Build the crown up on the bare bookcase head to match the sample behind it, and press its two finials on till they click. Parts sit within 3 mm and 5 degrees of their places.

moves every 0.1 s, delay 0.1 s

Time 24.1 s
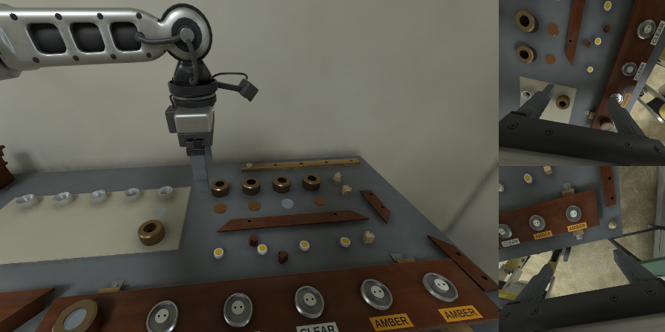C533 R591563287500600500599500511074e617510219 L480562335500600500511500401070e411508313 E524533

R517525528500499500471 L536516512500500500482
R519529532 L541518513
R520530533 L544519514
R520529533e494508529 L544519514e545501514
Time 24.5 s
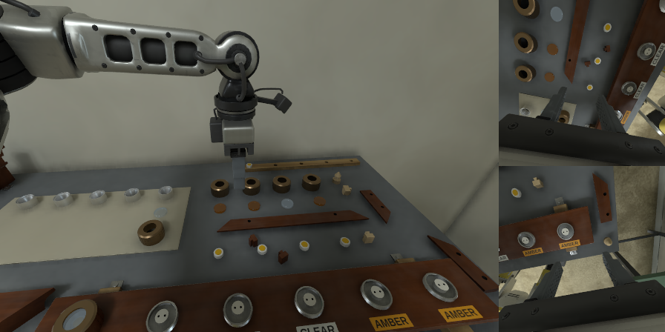C533 R599575300500600500599500512062e617514230 L497569341500600500511500401052e428508320 E524533

R520529534501499500500 L543519514
R520529534 L543519514
R520530534500499500500 L543519514
R520529534 L543518515
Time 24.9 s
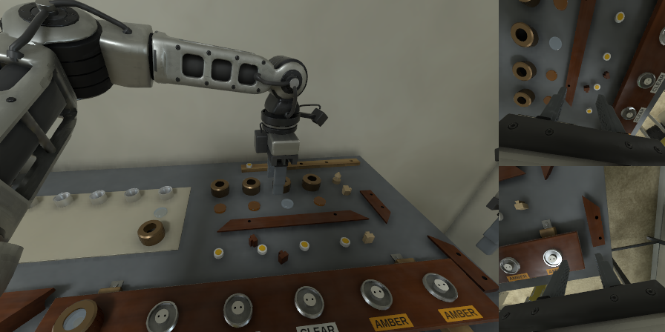C533 R608588315500600499599501513045e613520244 L516578347500600500511500401052e448512325 E524533

R518526530501499499500 L543519515
R515522525 L542519514
R510515518501499500500 L538516512
R506509512 L532513510
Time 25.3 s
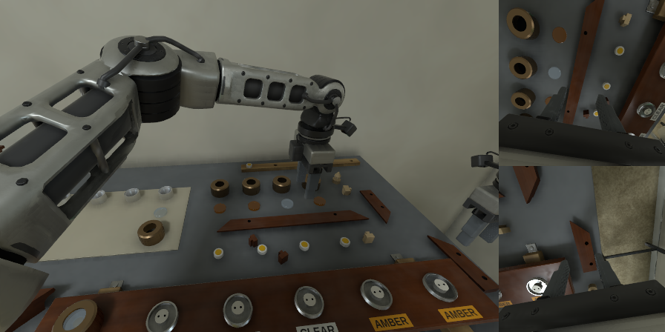C533 R615598325500600500599500514045e607528255 L534586352500600500511500401052e469520324 E524533

L522509508
R500501501 L513506505
L506502503
hold
